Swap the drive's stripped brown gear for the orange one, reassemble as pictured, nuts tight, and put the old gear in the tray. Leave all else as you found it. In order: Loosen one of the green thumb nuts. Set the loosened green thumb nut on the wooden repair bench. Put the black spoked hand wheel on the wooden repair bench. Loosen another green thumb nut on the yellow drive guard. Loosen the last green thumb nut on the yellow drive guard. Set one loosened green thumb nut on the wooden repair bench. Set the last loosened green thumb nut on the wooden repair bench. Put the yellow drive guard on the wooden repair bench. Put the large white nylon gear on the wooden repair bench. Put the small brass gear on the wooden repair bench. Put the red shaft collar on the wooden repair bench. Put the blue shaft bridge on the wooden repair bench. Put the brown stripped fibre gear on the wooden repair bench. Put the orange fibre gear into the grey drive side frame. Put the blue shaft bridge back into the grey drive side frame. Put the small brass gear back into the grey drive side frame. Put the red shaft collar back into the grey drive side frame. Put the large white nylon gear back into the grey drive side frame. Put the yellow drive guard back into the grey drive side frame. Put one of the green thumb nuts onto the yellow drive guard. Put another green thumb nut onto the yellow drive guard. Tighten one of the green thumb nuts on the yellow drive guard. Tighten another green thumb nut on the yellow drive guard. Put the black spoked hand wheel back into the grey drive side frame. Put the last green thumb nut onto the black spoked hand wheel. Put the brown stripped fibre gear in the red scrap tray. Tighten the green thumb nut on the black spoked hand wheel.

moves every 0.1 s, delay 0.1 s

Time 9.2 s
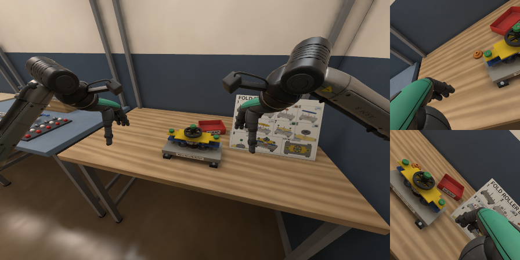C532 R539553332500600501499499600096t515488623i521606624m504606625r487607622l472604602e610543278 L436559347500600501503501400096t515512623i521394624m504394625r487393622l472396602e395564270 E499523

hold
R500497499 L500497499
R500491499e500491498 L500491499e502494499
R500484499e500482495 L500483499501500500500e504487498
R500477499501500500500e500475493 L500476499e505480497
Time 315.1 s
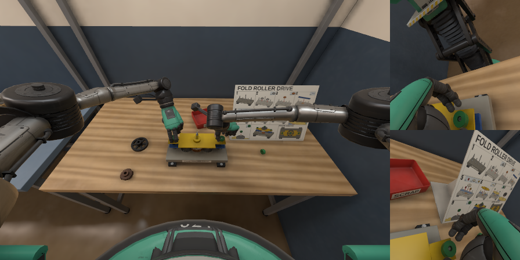C548 R533615346500600500563500578035t515522624i524572626m507572625r490542559l478541554e591543299 L475617346499600500449500586035t515479625i524428626m506429625r490459559l478460554e427544304 E500547

R500499499500443500500l500500503 L499500499500442500500
R500499499500443501500r500499505l500500503e536487471 L500500499501442499500r500501505l501501504e450490473
R501500499500446502500r500500502 L500500499501446499500r500500502
R501500500500450502500r500500501e517485483 L500499500501450499500l500500501e468483478
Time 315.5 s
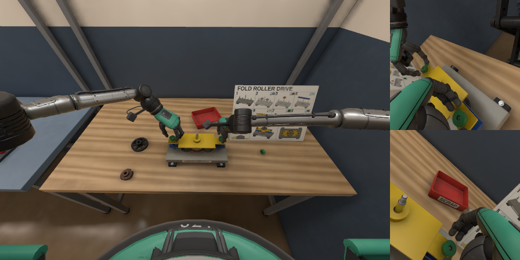C548 R533615346501600499486501599035t515522624i524572626m507572625r490540565l479539558e607538289 L474617346499600500402499521035t515478625i524428626m506428626r490460565l479461559e407542295 E500547

R502500501500455501500l500500501e508479491 L500499500501455500500e479476485
R502499501500463501500 L500499500501462500500
R501499501500470501500 L500500500501469499500r500500501
R500499502500474501500 L500500500501473499500
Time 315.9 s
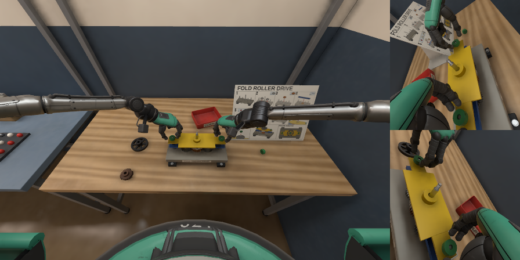C548 R533615346501600500432501573035t515522624i524572626m507572625r490540566l478539559e611531284 L474617346499600500408499461035t515478625i524428626m506428626r490460565l479461559e397533288 E500547

R500499502500474501500e499507501 L500500500500474500500e501482501
R500500501500473500500e502521499 L500499499500473500500
R500500499499473500500e501529499 L501499499500472500500
R500500499499472501500e498531500 L500500500500472500500
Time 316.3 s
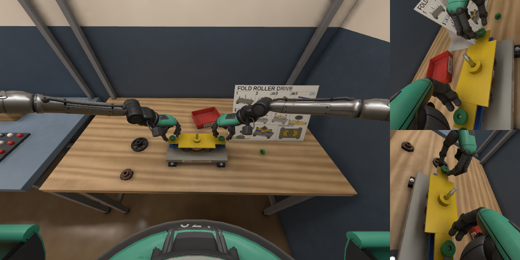C548 R533615346501600500410501543035t515522624i524572626m507572625r490540566l478539559e611532285 L474617346500600500429500430035t515478625i524428626m506428626r490460566l479461559e397527287 E500547

R500499500500472501500 L500499502501472500500
R500501500500464500500 L500500501501464500500
R500501500500452500500 L500500500500452500500
R499500500499445501500 L501499501501445500500e524515520
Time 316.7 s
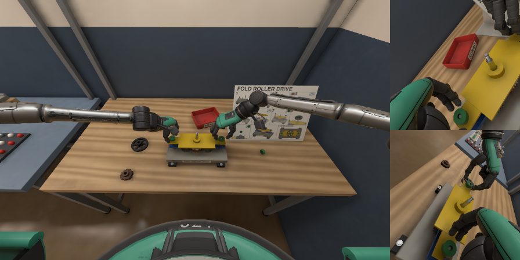C548 R533616346501600500400501496035t515522624i524572626m507572625r490540566l478539559e608543287 L474617346500600499469500405035t515478625i524428626m506428626r490460566l479461559e397533288 E500547

R499500501499443501500 L501499501501443501500
R500499501500443500500e451503529 L501500500500443501500e540513527
R500499500500443499500e448497527 L501500499500443501500
R500499500500443499500 L501500499500443501500
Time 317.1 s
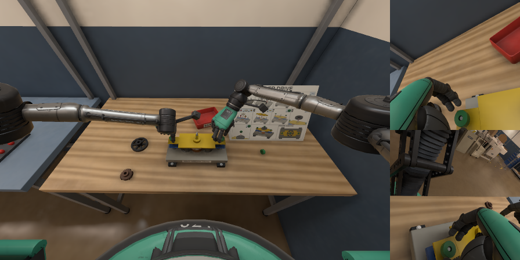C548 R533615346499600500434499424035t515522624i524572626m507572625r490540566l478539559e591547298 L474617346501600500548500413035t515478625i524428626m506428626r490460566l479461559e408539296 E500547

R500499500500443499500e452493517 L500500498499443501500e542519515
R500503500500457498500 L500505498499458501500
R501508502501478498500 L501510499499478501500
R502510501501492498500 L501510499499492500500
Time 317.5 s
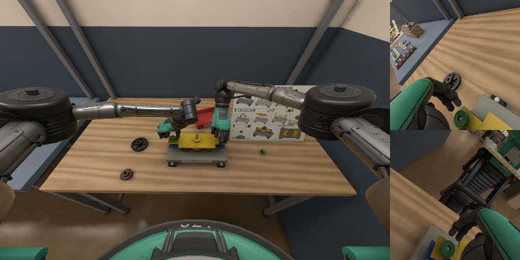C548 R533616346499600499497499400035t515522624i524572626m507572625r490540566l478539559e573545305 L474618346500600501593500462035t515478625i524428626m506428626r490460566l479461559e424546302 E500547

R501505500501498499500
hold
L500500499
hold
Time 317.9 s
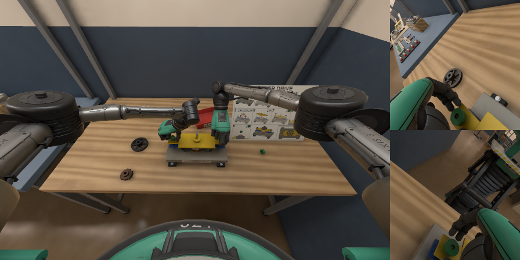C548 R533618346500600500500500400035t515522624i524572626m507572625r490540566l478539559e571546306 L474620346500600500594500466035t515478625i524428626m506428626r490460566l479461559e426548303 E500547

hold
Rt500504500i500495500m500496500 Lt500494500i500505500m501504500
Rt500505500i500494500m500495500 Lt500493500i500506500m501505500
Ri500494500m500494500 Lt500493500i500506500m500505500
Rt500504500i500494500m500494500 Lt500494500i500506500m500506500
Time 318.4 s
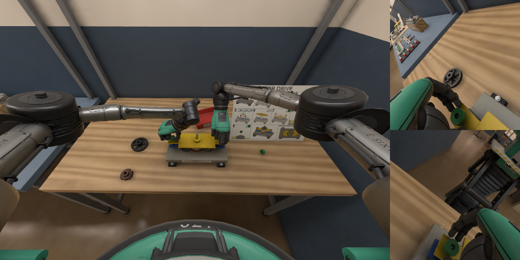C548 R533618346500600500500500400029t515525624i524569626m507569626r490540566l478539559e571546305 L475620346500600500594500466028t515474625i524432626m507431626r490460566l479461559e426548303 E500547

Rt500499500i500494500m500494500 Lt500499500i500506500m500506500
Ri500494500m500494500 Lt500499499i499501500m500506500
R500500500t500503499i499498499m500499499 Lt500495498i499503499m500501499
Rt501510498i499495498m499496498r500500499l501500499 Lt501487497i499506498m500503498r500500498l500499499
